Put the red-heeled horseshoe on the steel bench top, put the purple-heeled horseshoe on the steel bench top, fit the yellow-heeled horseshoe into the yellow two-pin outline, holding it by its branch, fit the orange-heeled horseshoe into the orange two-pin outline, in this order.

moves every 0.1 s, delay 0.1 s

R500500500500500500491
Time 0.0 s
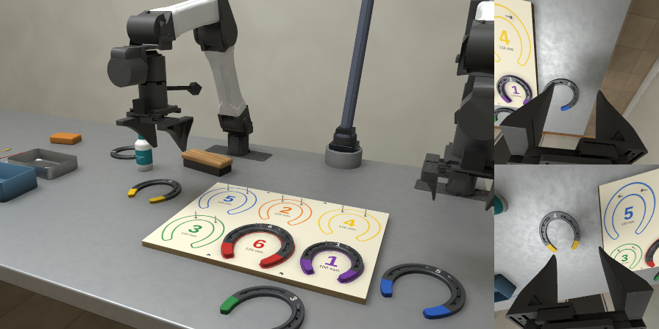C521 R459573477502600502588499453075 L589574408499600501589501454075

R504500495498501501500
R510500487496502504492
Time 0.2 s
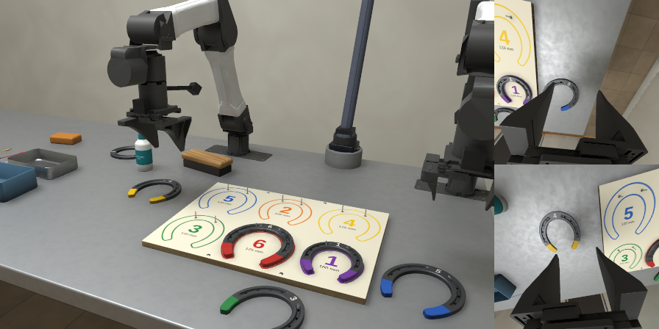C521 R460574477502600502588499453066 L589574408499600501589501454075

R519502474492504507500
R530504463489505508491
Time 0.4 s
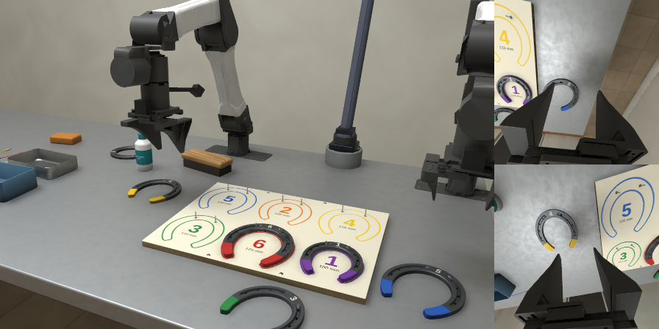C521 R463575472498600498587500451058 L589574408499600501589501454075

R536507455488507509500
R538511451488508509491
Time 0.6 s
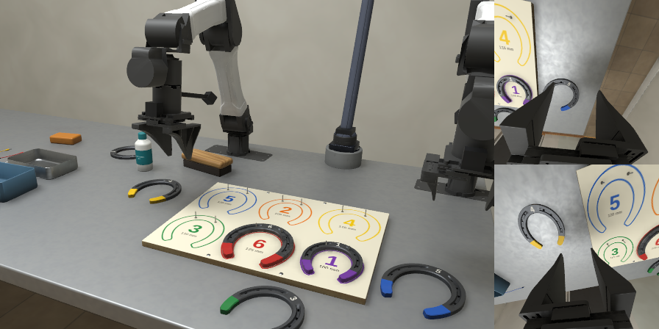C521 R469576464493599491585501448049 L589574408499600501589501454075

R537514450489510509500
R537517452491511509500
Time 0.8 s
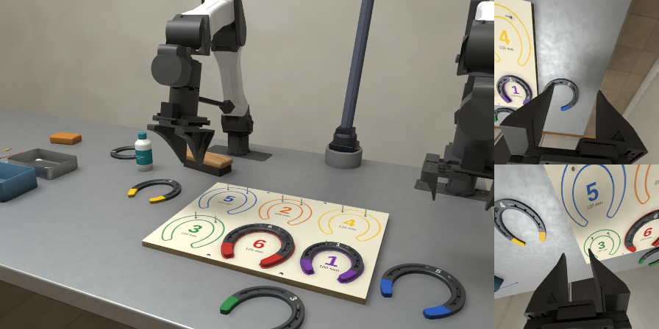C521 R477577454486597483582501442040 L589574408499600501589501454075

R536519452491512510500
R537518450490512511500
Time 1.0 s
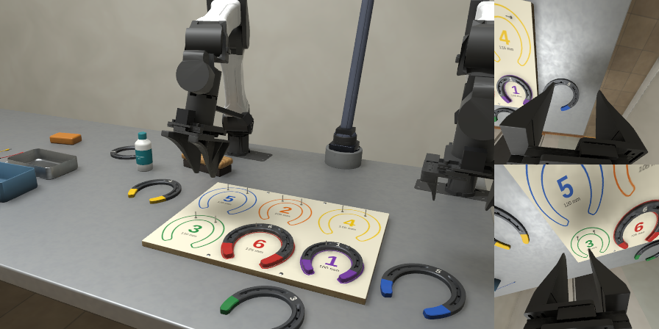C521 R483581446479595479577503436040 L589574408499600501589501454075

R535517454490512511500
R532519459491511511500
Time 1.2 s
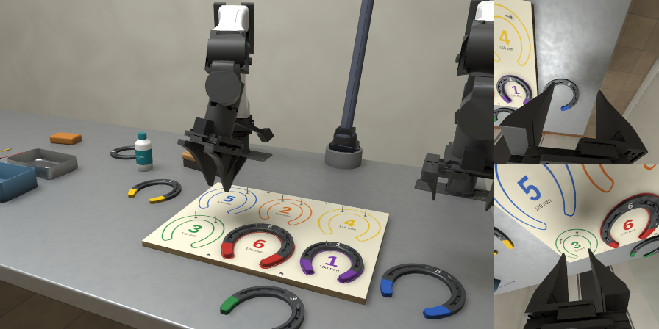C521 R490584437470592476571505430040 L589574408499600501589501454075

R525519467493509508500
R517518473494507505500
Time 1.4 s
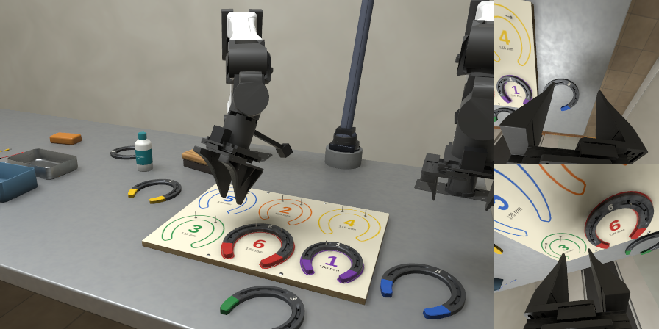C521 R495587431463589474566506425040 L589574408499600501589501454075

R511513481495504503500
R505508488
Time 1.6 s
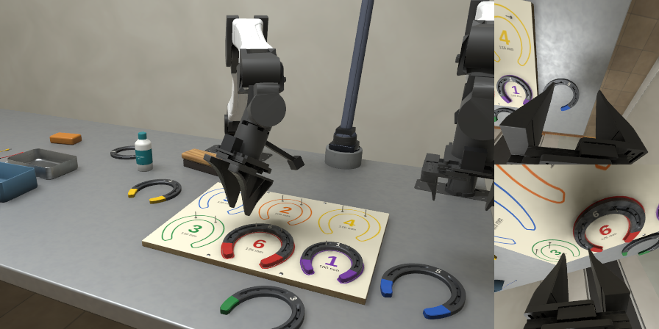C521 R497590428461588473564505424040 L589574408499600501589501454075

hold
hold
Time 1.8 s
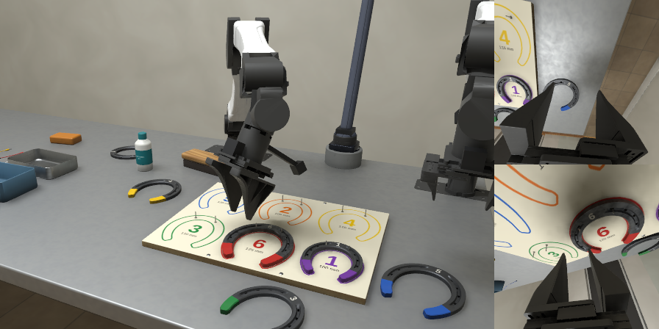C521 R497590428460588473564505423040 L589574408499600501589501454075

R500513496499500501500
R499523497500499501500
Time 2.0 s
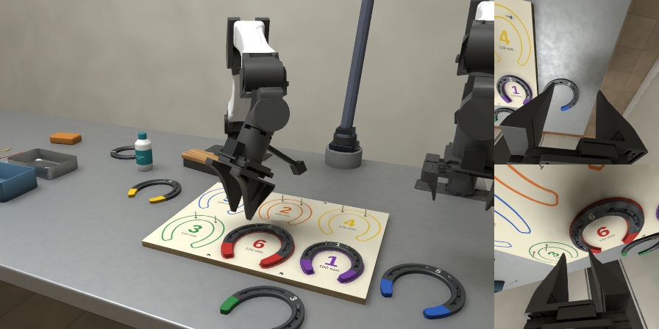C521 R497591427460587472564505423040 L589574408499600501589501454075

R497530499
R495528501502500501500
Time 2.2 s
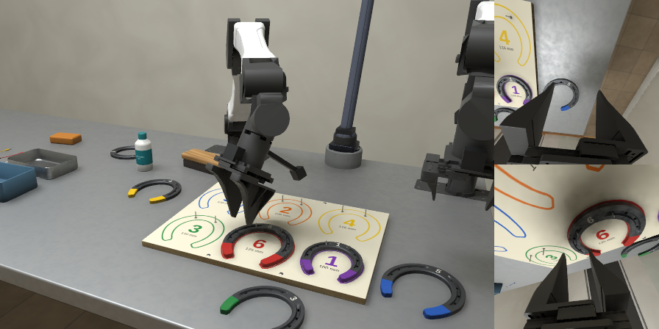C521 R497595427460587472564504424040 L589574408499600501589501454075

R495522501
hold
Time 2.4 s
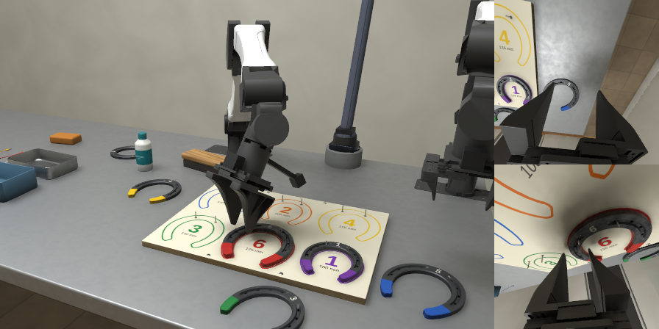C521 R496598427460587472564505423040 L589574408499600501589501454075

R496511501
hold
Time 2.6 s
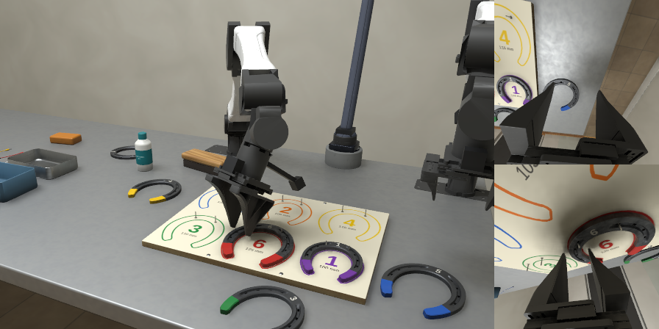C521 R496598426460587472564505423040 L589574408499600501589501454075

R496510502502500500460
hold
hold
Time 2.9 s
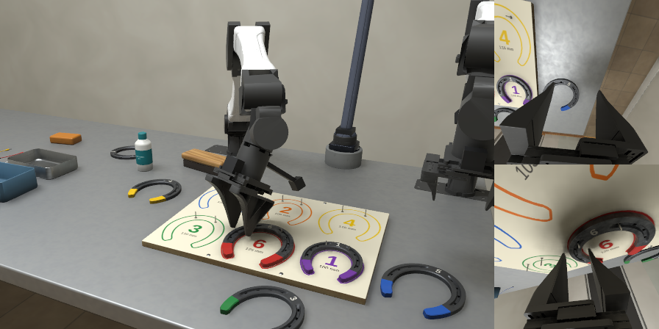C521 R496598427460587472564505423025 L589574408499600501589501454075

hold
hold
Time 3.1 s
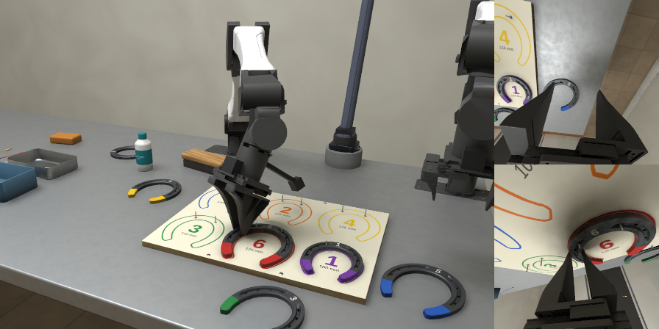C521 R496598426460587472564504423020 L589574408499600501589501454075

hold
R497498499499500501500
R498479493494500500500
R498468491492501500500
R498462491
R498455490
R498449491
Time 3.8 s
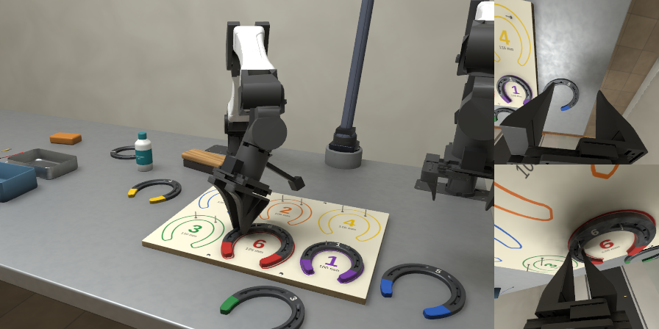C521 R496597426460587472564504423020 L589574408499600501589501454075

R498452491
R498461490
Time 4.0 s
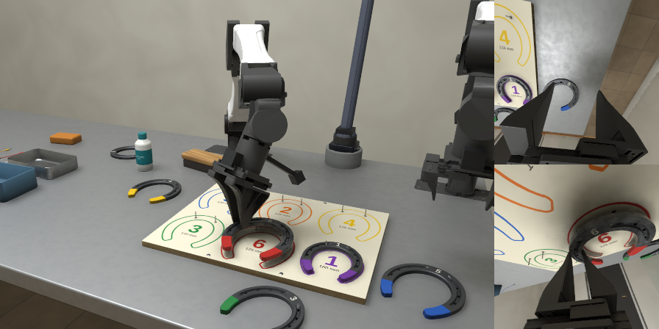C521 R496592427460588473564505423020 L589574408499600501589501454075

hold
hold
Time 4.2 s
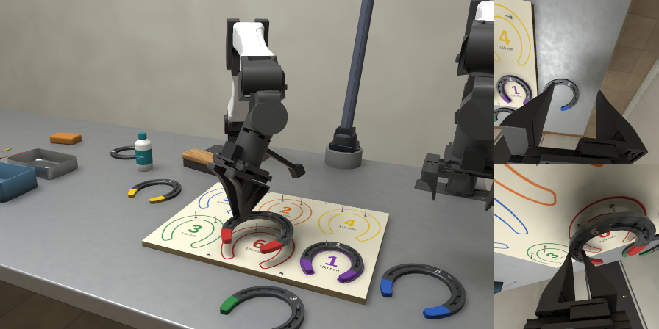C521 R496591427460588473564505423020 L589574408499600501589501454075

hold
R493468490490503500500
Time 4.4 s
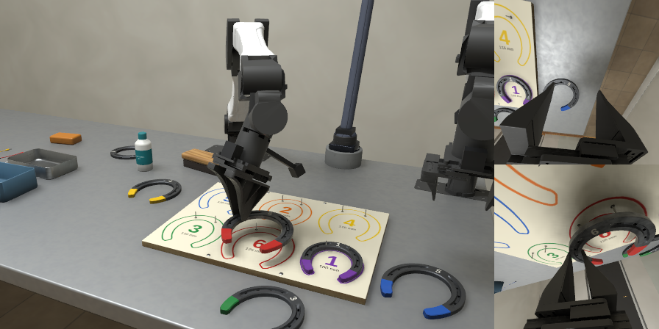C521 R496591427460588473564505423020 L589574408499600501589501454075

R486467494491507501500
R470469503492514501500
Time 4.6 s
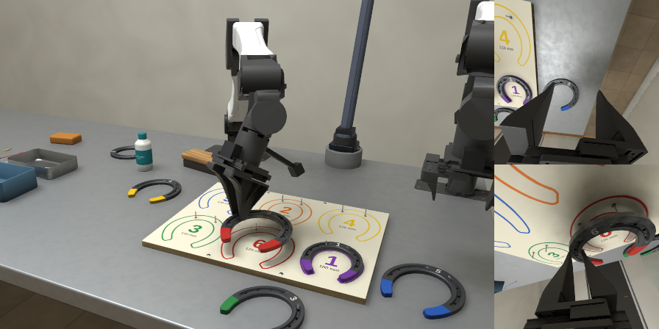C521 R494590428459588475562506422020 L589574408499600501589501454075

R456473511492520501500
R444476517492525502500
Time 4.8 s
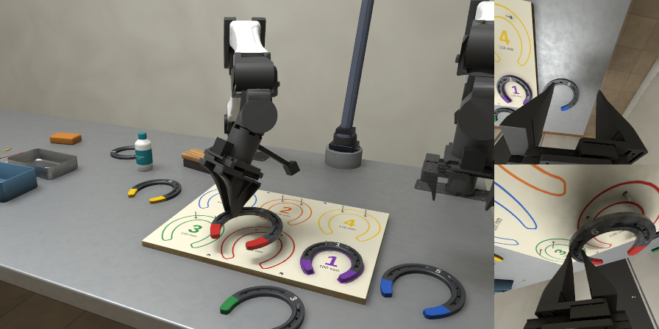C521 R487589431457588480553506415020 L589574408499600501589501454075

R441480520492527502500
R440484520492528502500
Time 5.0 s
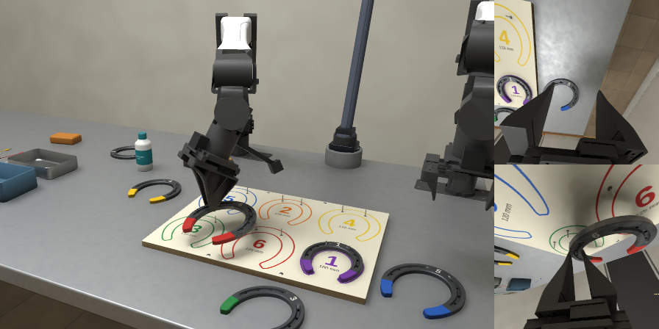C521 R476589437453587487537506407020 L589574408499600501589501454075

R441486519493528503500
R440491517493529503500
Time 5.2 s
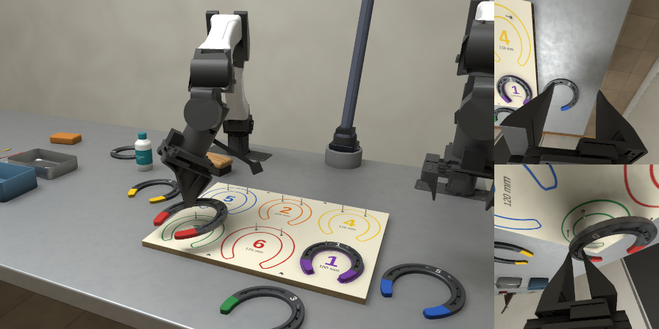C521 R466590442451587495520506402020 L589574408499600501589501454075

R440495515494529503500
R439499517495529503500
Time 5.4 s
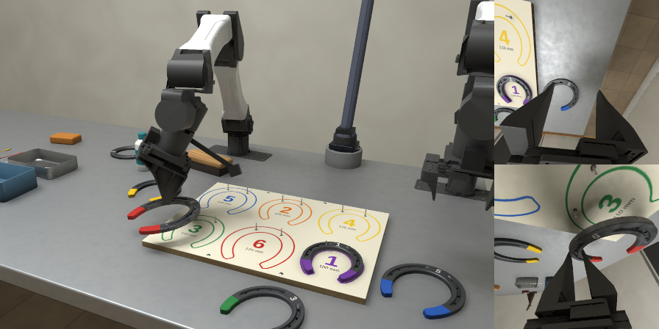C521 R455591446450587503502505400020 L589574408499600501589501454075

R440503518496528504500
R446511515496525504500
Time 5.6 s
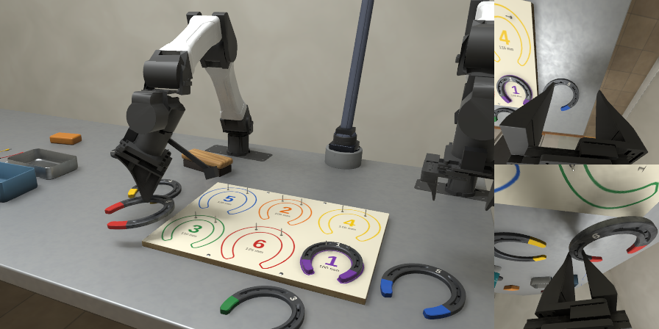C521 R445593451451586513483505402020 L589574408499600501589501454075

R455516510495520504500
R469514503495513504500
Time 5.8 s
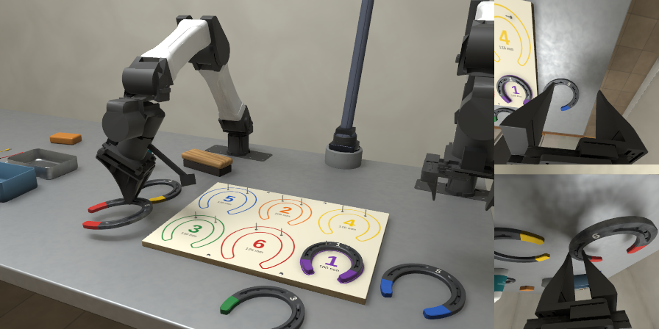C521 R437597456453586520470506405020 L589574408499600501589501454075

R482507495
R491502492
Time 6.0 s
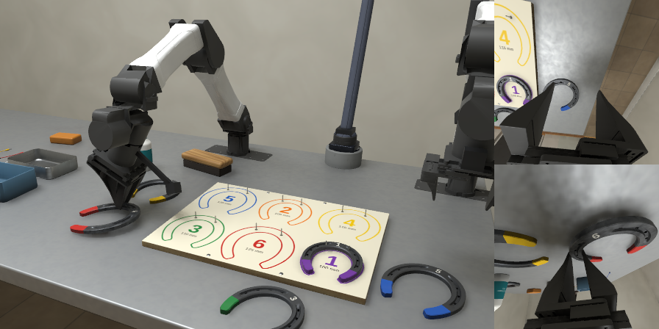C521 R434599456453586521466505406020 L589574408499600501589501454075

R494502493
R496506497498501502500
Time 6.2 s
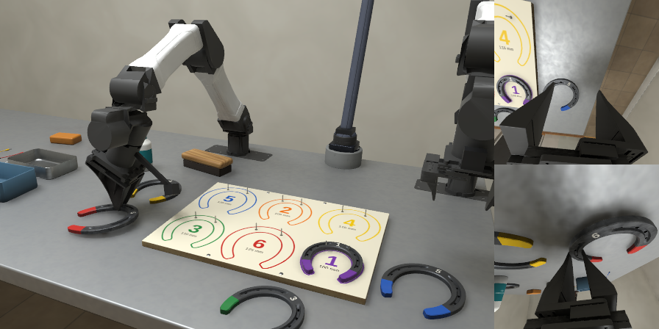C521 R434600456453586520466504406020 L589574408499600501589501454075

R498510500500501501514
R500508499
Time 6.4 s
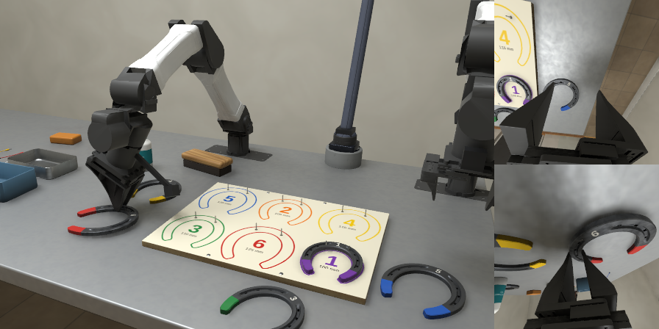C521 R434601456453586521466504406031 L589574408499600501589501454075

R498506499500501501500
hold
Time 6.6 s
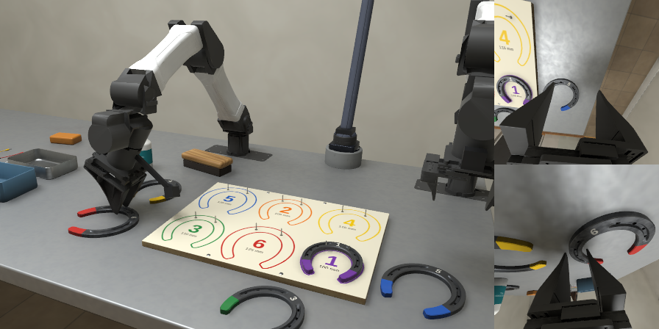C521 R434601456453586521466504406034 L589574408499600501589501454075

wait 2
R498495499499500501500 L491502497499499501491
R498483499498500501500 L480504494497497501483
R498469500498499500500 L467507491496494501500
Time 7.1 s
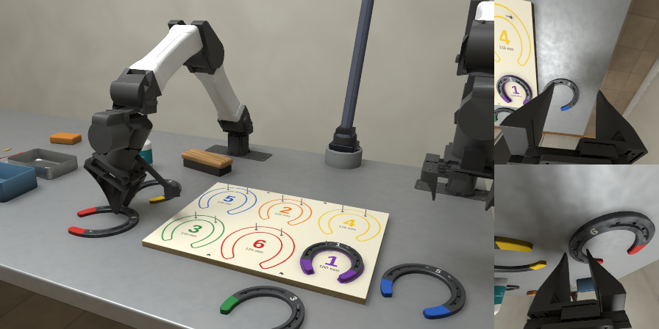C521 R434601456453586521466504406034 L588574408499600500589501455062

R498454502497496500514 L455511489494491502491
R499446508495488498500 L445515488493489502500
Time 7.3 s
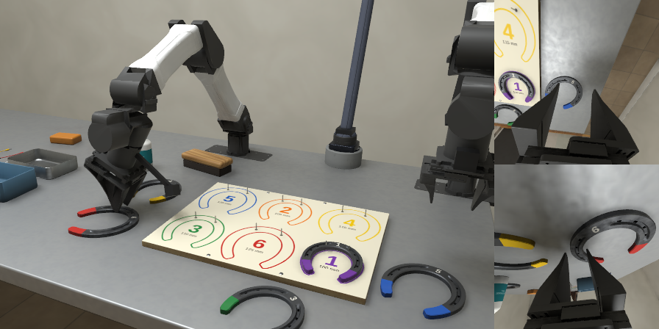C521 R434597457454586521467506406034 L582575406498600498591501459049

R502447517495478495526 L441517489493487502491
R505459527497471492500 L441518488493486502500
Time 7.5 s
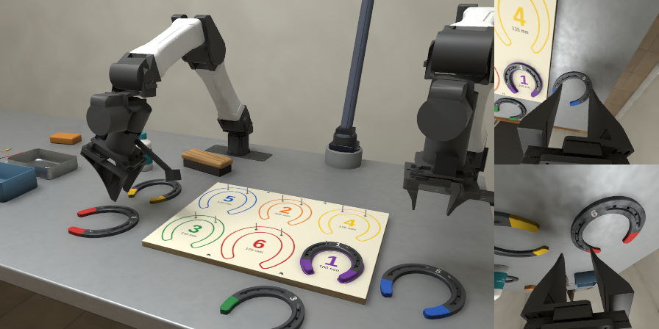C521 R434588458454588514476503403059 L571578405496600493594501466040

R508472533499466490513 L444519489493486502500
R509484536501464490500 L453521491493488501500
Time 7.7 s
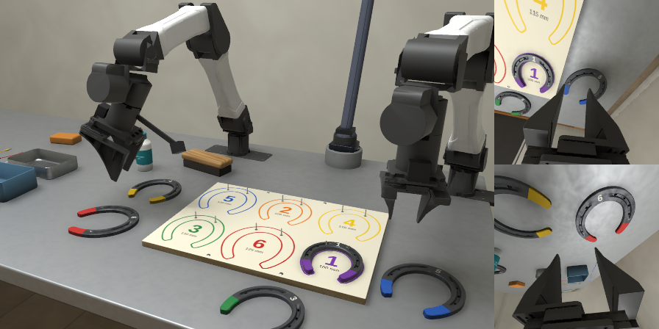C521 R435580464457590504496502400072 L560581403496599489597501475040

R509489538502463490500 L464522493495490500500
R510492541503463489500 L478522497497493499500
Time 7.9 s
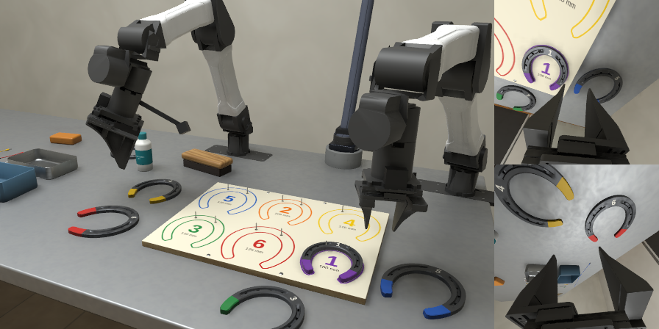C521 R437578471463593495521503402075 L552585402496599485598501482040

R511493542504463489500 L488520500499496499500
R511496538504467490500 L495514500
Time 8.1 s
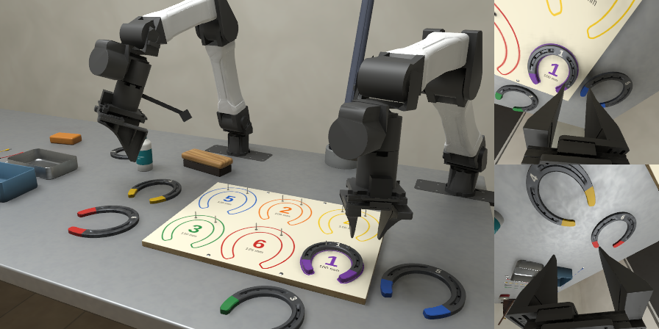C521 R439577478472596489545503411075 L549588402497599484599501486040

R509499532503473492500 L499511500
R505503522501481495500 L500509500
